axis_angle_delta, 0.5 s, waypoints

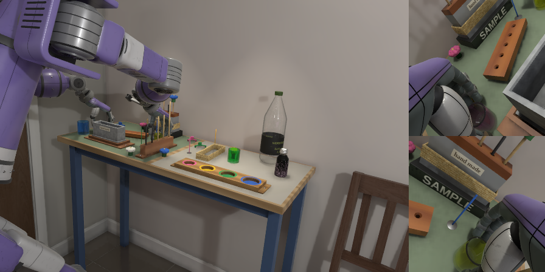R 619 75 37, 0 0 -100, 100 2 0, 50, tips 15 14 124, 21 79 125, 4 79 126, -12 80 122. L 545 344 30, 0 0 -100, -93 36 0, 45, tips 15 -17 124, 21 -77 125, 4 -77 125, -12 -77 122. Base. Camera -348 -807 418, 80 54 -27, 57 -82 7

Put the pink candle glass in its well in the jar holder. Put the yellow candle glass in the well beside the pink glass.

right position: 0.0 0.0 -0.1; gripper: 3.4; thumb: 0.0 0.7 0.0; index: 0.0 -0.8 0.0; middle: 0.0 -0.9 -0.1; ring: 0.0 -0.9 0.0
left position: 0.0 0.0 -0.1; gripper: 2.9; thumb: 0.0 -0.8 0.0; index: 0.0 0.9 0.0; middle: 0.0 0.9 0.0; ring: 0.0 0.9 0.0
